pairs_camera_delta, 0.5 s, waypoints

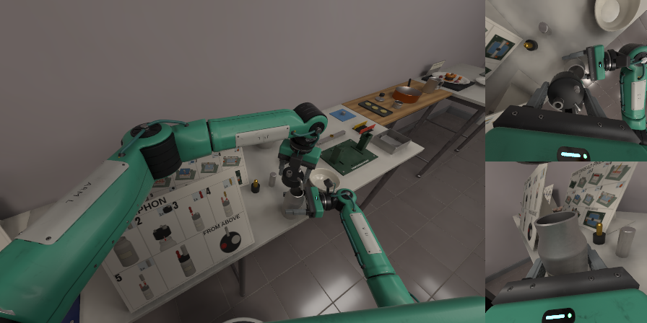R 173 160 746, -99 7 14, 6 -70 71, 68. L 165 45 632, 0 72 70, 89 31 -32, 68. Base. Camera 706, 0 -71 -70

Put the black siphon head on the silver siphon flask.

R: position x=+0 y=+0 z=+0 grip=-11 | L: position x=+25 y=+35 z=+35 rotation rx=+0.4 ry=-3.5 rz=-3.4 grip=-11 | base forward=+0 left=+0 turn_left=+0.0
